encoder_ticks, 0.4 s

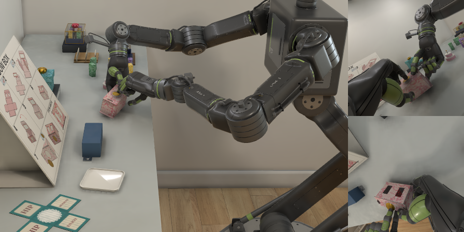R joints 65 15 -44 55 79 -90 96, 590 -24 877, -25 91 -32, 26 -26 -93, 32, tips 14 21 124, 15 90 126, 6 45 63, -10 43 56, -22 42 51. L joints 62 41 -81 108 -8 -35 83, 568 25 889, 54 -40 -74, -66 34 -67, 20, tips 15 -22 125, 15 -72 126, 6 -44 75, -10 -40 66, -21 -39 60. Torso joints 342. Base. Camera 570 1713 1576, -8 -91 -41, -100 8 4
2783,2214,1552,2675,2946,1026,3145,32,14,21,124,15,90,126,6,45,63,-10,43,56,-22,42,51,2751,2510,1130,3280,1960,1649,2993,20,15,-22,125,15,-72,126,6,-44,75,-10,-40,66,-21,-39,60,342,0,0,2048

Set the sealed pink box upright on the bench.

2783,2214,1552,2675,2947,1026,3145,17,15,30,122,16,79,126,6,44,63,-10,43,56,-21,42,51,2748,2509,1130,3277,1958,1651,2993,20,15,-22,125,15,-70,125,6,-44,74,-10,-40,66,-21,-39,60,342,0,0,2048
